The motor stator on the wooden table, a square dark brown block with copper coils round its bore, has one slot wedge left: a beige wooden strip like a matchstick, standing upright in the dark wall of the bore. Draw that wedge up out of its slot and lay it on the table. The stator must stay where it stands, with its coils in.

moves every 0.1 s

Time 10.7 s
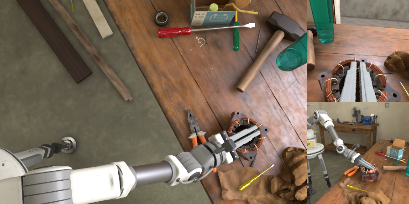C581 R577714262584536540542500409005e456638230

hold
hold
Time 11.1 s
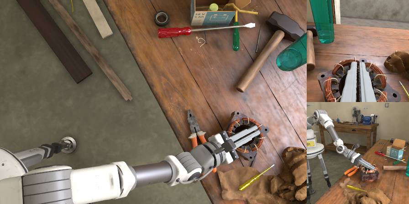C581 R577714262584536540543500410004e456639230

hold
hold
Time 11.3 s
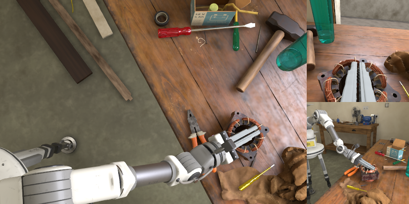C581 R577714262584536540543500410003e456639230

R499506499
R500500500
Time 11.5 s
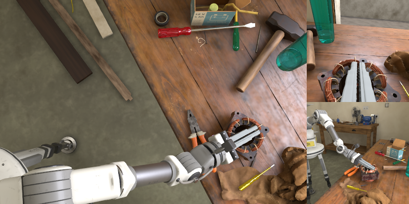C581 R577714262584536540543500410003e456638230

R501494500
R501488500
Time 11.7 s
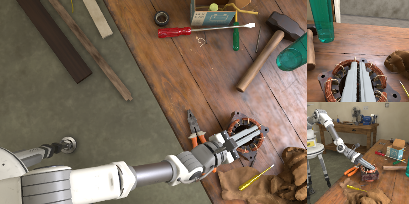C581 R577714262584538539542500409003e456638230

R501485500
R501486500
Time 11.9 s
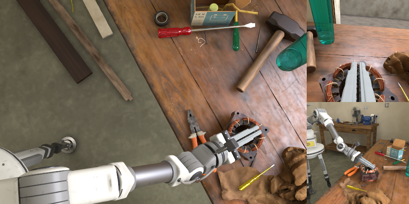C581 R577711262584538539542500409003e455636230

R501491500
hold
